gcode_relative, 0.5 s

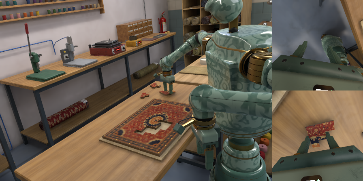R 266 -534 884, 0 0 -100, 41 -91 0, 54. L 331 391 1014, -1 0 -100, 0 -100 0, 69. Base. Camera 543 1003 1511, -3 -93 -36, -99 8 -12

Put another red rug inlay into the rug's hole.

T1 G91 G1 X16.4 Y59.0 Z53.8 A0.0 B0.3 C14.8 S43.9
